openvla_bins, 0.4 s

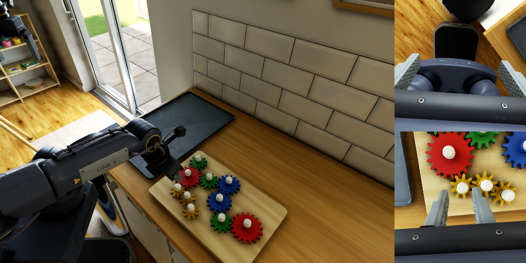R -73 134 740, 25 55 80, 71 46 -54, 32. L -593 -248 794, 2 74 67, 100 -2 -1, 110. Base. Camera 1627, -2 -74 -67

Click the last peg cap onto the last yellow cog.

86 102 102 127 127 129 185 127 128 128 128 128 128 255 128 128 128
